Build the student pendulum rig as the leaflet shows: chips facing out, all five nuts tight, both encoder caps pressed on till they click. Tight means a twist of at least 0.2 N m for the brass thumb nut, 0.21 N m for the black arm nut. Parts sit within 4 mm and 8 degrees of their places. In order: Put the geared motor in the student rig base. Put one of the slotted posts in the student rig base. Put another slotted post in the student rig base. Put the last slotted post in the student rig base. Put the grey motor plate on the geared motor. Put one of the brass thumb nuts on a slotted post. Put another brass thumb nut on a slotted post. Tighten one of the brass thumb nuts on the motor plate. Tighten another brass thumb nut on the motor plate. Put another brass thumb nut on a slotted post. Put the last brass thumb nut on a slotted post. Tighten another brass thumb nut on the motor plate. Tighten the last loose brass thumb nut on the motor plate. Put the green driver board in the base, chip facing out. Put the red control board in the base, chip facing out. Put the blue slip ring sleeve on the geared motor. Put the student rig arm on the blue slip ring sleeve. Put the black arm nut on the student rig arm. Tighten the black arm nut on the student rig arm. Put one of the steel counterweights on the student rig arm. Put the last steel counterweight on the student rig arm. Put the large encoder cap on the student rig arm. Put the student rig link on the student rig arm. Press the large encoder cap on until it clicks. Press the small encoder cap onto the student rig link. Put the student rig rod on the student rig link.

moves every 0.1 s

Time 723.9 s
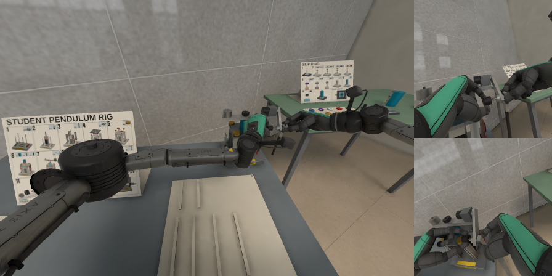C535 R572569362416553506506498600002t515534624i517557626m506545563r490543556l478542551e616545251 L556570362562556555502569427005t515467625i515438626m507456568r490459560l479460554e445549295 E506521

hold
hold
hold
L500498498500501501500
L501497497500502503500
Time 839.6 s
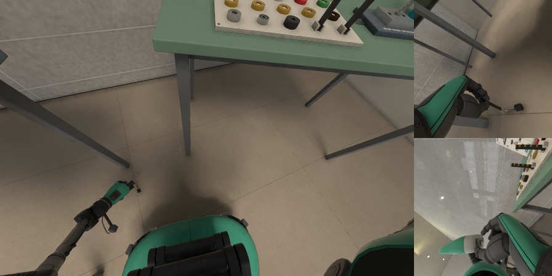C564 R577509264431444454448495585017t515524624i515570626m507543574r490540566l478539559e585587206 L416706267490593537432520430000t516459624i524446625m506445625r490457556l478458551e425591207 E488534

hold
hold
hold
L500501499
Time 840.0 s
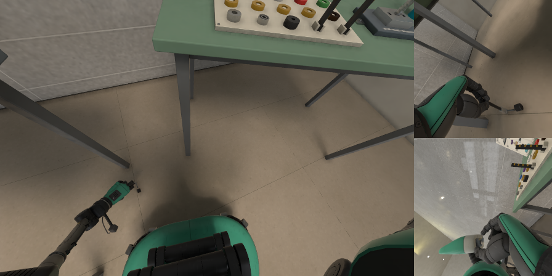C564 R577509264431444454448495585017t515524624i515570626m507543574r490540566l478539559e585587206 L416707267490593537432520430000t516459624i524446625m506445625r490457556l478458551e425591209 E488534

hold
L501501500
Lt500492497i499504499m500505498
L500501500t500491497m500506498
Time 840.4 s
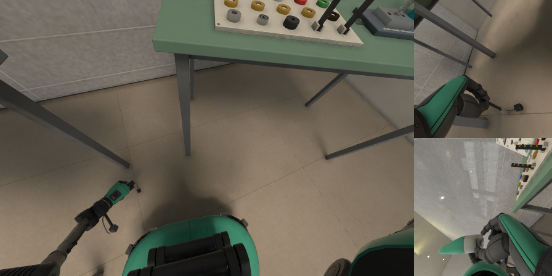C564 R577509264431444454448495585017t515524624i515570626m507543574r490540566l478539559e585587206 L416707267490592537432521430000t516458624i524447625m506445625r490457556l478458551e425591210 E488534

Li499504498m500506497
Lt500491497
hold
L500499499
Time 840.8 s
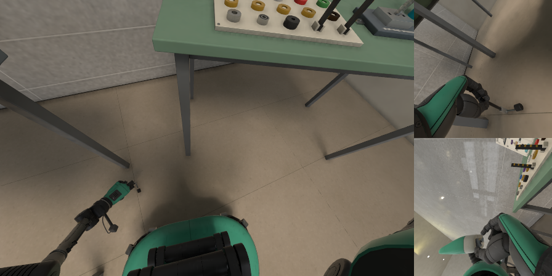C564 R577509264431444454448495585017t515524624i515570626m507543574r490540566l478539559e585587206 L416707267490592537432521430000t516458624i524447625m506445625r490457556l478458551e425591210 E488534

L500498499
L501497499
L502496500501500500500t499495498i499503499m500504498
L502496500
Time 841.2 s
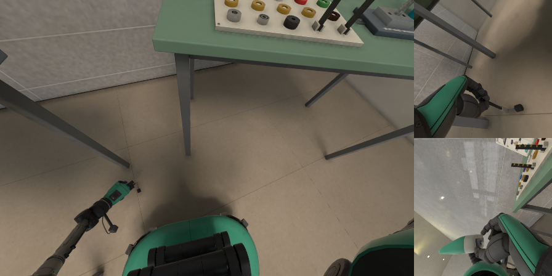C564 R577509264431444454448495585017t515524624i515570626m507543574r490540566l478539559e585587206 L417706267490592537432521430000t516458624i524447625m506445625r490457556l478458551e425591206 E488534

hold
hold
hold
hold
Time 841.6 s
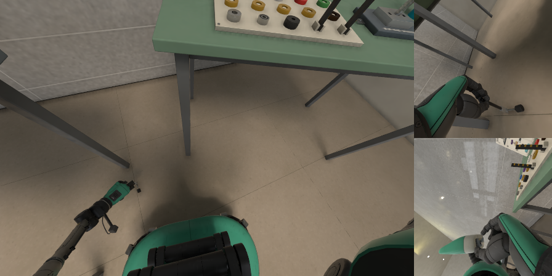C564 R577509264431444454448495585017t515524624i515570626m507543574r490540566l478539559e585587206 L417705267490592537432521430000t516459624i524447625m506445625r490457556l478458551e424591204 E488534

hold
L500500501
hold
hold
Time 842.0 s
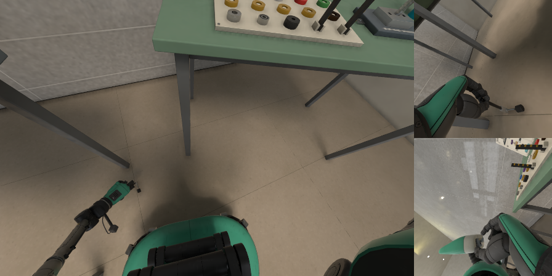C564 R577509264431444454448495585017t515524624i515570626m507543574r490540566l478539559e585587206 L417705267490592537432521430000t516459624i524447625m506445625r490457556l478458551e425591205 E488534

L500500500
hold
hold
L500499499
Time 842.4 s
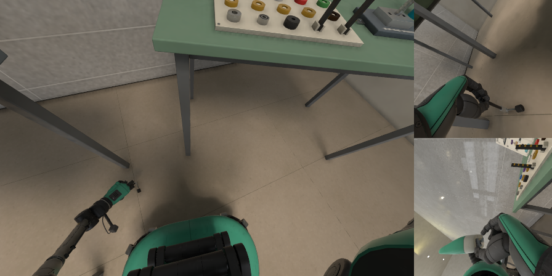C564 R577509264431444454448495585017t515524624i515570626m507543574r490540566l478539559e585587206 L417706267490592537432521430000t516459624i524447625m506445625r490457556l478458551e425591205 E488534

L500499497
L500500496
L500500497
L500499498
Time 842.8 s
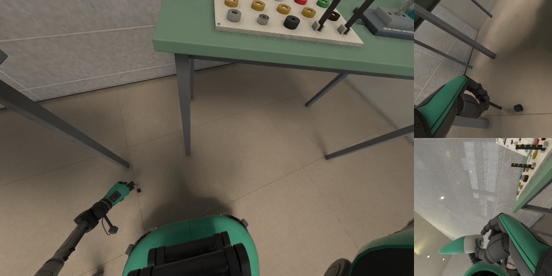C564 R577509264431444454448495585017t515524624i515570626m507543574r490540566l478539559e585587206 L417705266490592537432521430000t516459624i524447625m506445625r490457556l478458551e425591204 E488534

hold
hold
L500500500
hold
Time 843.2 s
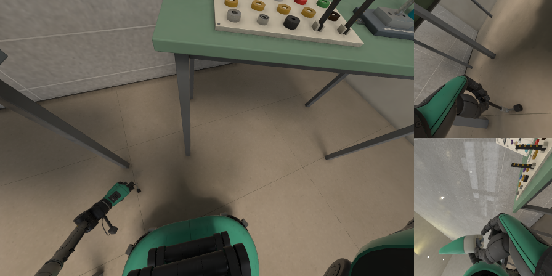C564 R577509264431444454448495585017t515524624i515570626m507543574r490540566l478539559e585587206 L417705266490592537432521430000t516459624i524447625m506445625r490457556l478458551e424591203 E488534

hold
hold
L500499499
L501499498
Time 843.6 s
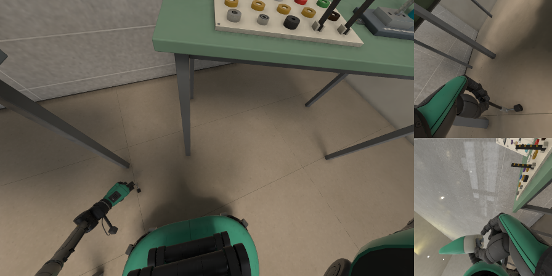C564 R577509264431444454448495585017t515524624i515570626m507543574r490540566l478539559e585587206 L417705265490592537432521430000t516459624i524447625m506445625r490457556l478458551e424591203 E488534

hold
L500500498
L500500498
hold
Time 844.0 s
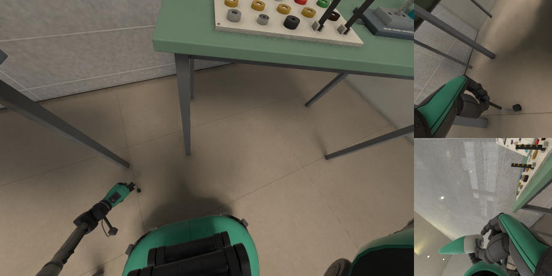C564 R577509264431444454448495585017t515524624i515570626m507543574r490540566l478539559e585587206 L417705265490592537432521430000t516459624i524447625m506445625r490457556l478458551e425591202 E488534

L501499500
hold
hold
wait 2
L501500499
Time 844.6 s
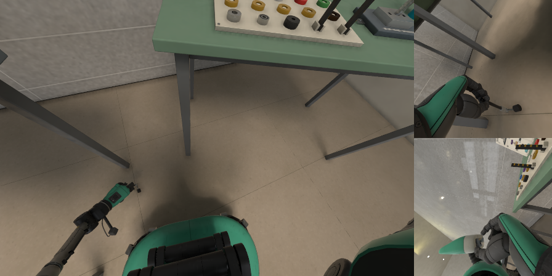C564 R577509264431444454448495585017t515524624i515570626m507543574r490540566l478539559e585587206 L417705265490592537432521430000t516459624i524447625m506445625r490457556l478458551e425591202 E488534

hold
hold
L500499500
hold
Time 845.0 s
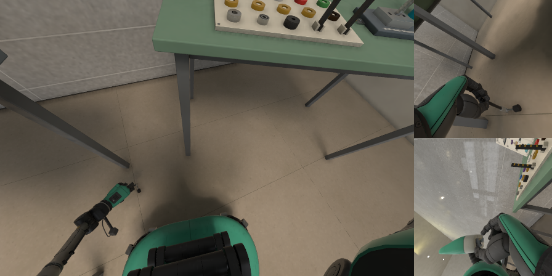C564 R577509264431444454448495585017t515524624i515570626m507543574r490540566l478539559e585587206 L418705264490592537432521430000t516459624i524447625m506445625r490457556l478458551e425591201 E488534

hold
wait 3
L499500500
hold
hold
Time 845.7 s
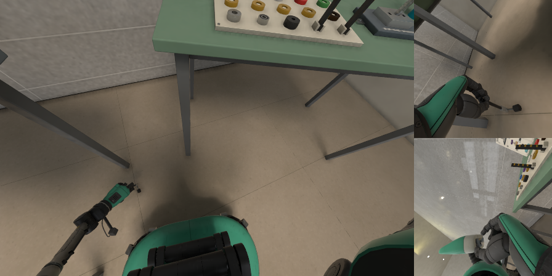C564 R577509264431444454448495585017t515524624i515570626m507543574r490540566l478539559e585587206 L417705264490592537432521430000t516459624i524447625m506445625r490457556l478458551e425591202 E488534

hold
hold
L500499499
hold
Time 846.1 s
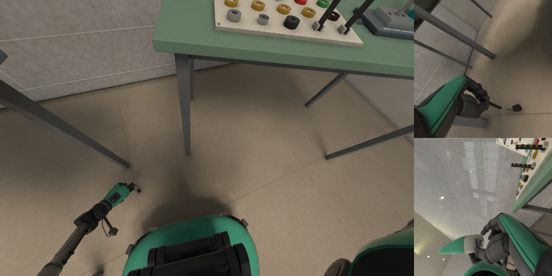C564 R577509264431444454448495585017t515524624i515570626m507543574r490540566l478539559e585587206 L417705264490592537432521430000t516459624i524447625m506445625r490457556l478458551e425591201 E488534

hold
L501499500
hold
L500499499
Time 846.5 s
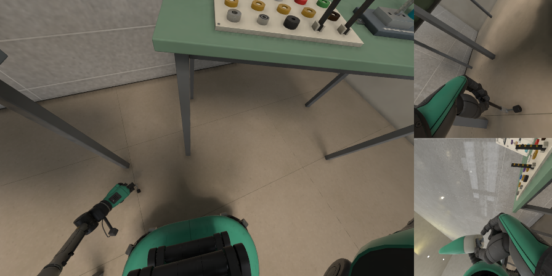C564 R577509264431444454448495585017t515524624i515570626m507543574r490540566l478539559e585587206 L418705264490592537432521430000t516459624i524447625m506445625r490457556l478458551e425591201 E488534

L500499499
hold
hold
L500499500
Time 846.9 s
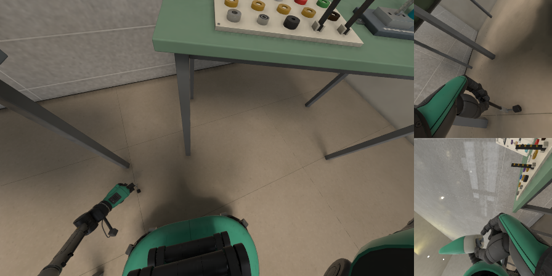C564 R577509264431444454448495585017t515524624i515570626m507543574r490540566l478539559e585587206 L418705264490592537432521430000t516459624i524447625m506445625r490457556l478458551e424591200 E488534

L501498499
hold
hold
L500499499
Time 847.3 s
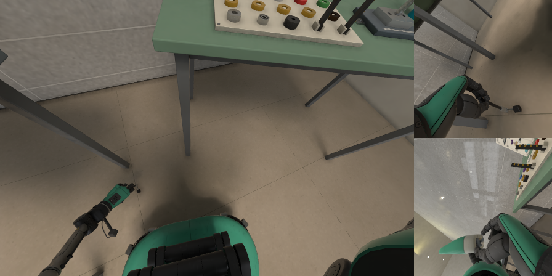C564 R577509264431444454448495585017t515524624i515570626m507543574r490540566l478539559e585587206 L418705264490592537432521430000t516459624i524447625m506445625r490457556l478458551e424591199 E488534

hold
hold
hold
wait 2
L501499499
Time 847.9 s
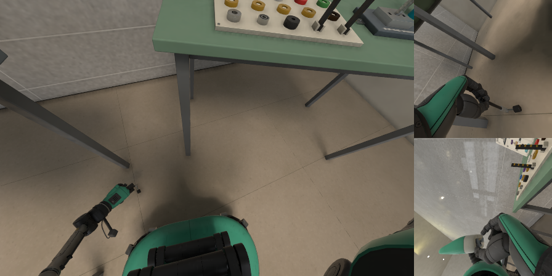C564 R577509264431444454448495585017t515524624i515570626m507543574r490540566l478539559e585587206 L418704263490592537432521430000t516459624i524447625m506445625r490457556l478458551e424591198 E488534

hold
L501500498
hold
L501500498
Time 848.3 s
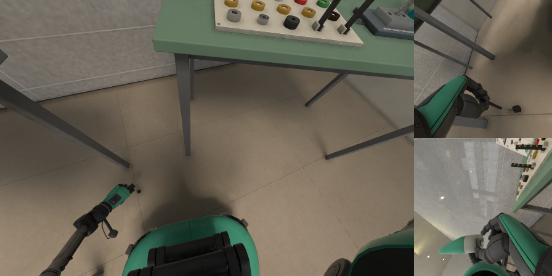C564 R577509264431444454448495585017t515524624i515570626m507543574r490540566l478539559e585587206 L418704263490592537432521430000t516459624i524447625m506445625r490457556l478458551e424591198 E488534

L501499498
hold
L501499499
L501500499
